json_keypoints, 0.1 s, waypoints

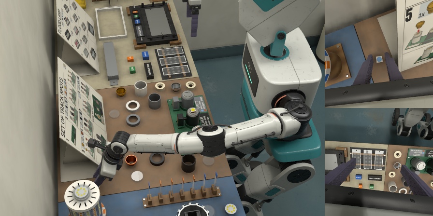R 310 -370 268, 0 0 -100, 0 100 0, 128. L 737 241 40, 42 -6 -90, -13 -99 0, 33. Base. Camera 571 1162 1422, -6 -67 -74, -100 9 0
{"right": {"points": [309.8, -369.6, 387.9, 309.8, -443.6, 267.9, 309.8, -295.6, 267.8]}, "left": {"points": [686.0, 247.4, 148.4, 733.2, 214.2, 39.9, 740.2, 267.1, 39.8]}, "base": [0.0, 0.0, 0.000]}

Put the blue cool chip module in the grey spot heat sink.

{"right": {"points": [309.9, -369.4, 387.9, 309.9, -443.4, 267.9, 309.9, -295.4, 267.9]}, "left": {"points": [685.0, 248.1, 130.3, 732.0, 214.6, 21.7, 739.4, 267.5, 21.7]}, "base": [-0.4, 0.0, 0.000]}
